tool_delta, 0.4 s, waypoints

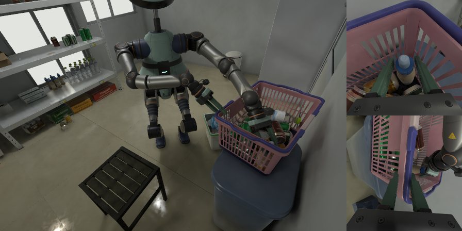R 187 495 602, 69 64 -36, 45 -75 -49, 24. L 350 562 422, 24 65 -72, -95 0 -31, 48. Camera 1297, -6 63 77, 100 9 0

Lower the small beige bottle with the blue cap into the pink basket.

R499500502498500499476 L500501478500500500501
